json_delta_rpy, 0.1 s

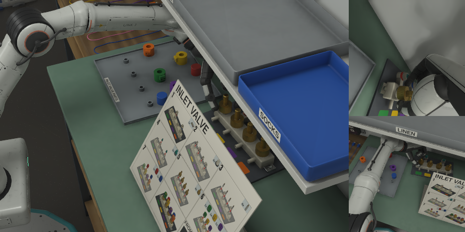R 790 25 65, -8 -63 -77, 99 -12 0, 26, tips 21 34 177, 22 98 178, 9 63 97, -14 58 87, -31 56 78. Base. Camera 407 -1131 1130, 14 72 -68, 98 -22 -3

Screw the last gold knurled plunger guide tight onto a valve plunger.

{"arm": {"position": {"x": -1.1, "y": 0.1, "z": 0.0}, "rotation": {"roll": 1.8, "pitch": 0.4, "yaw": 6.4}, "middle": {"middle_x": -0.5, "middle_y": -0.6, "middle_z": -1.0}, "ring": {"ring_x": 0.1, "ring_y": -0.3, "ring_z": 3.2}}}
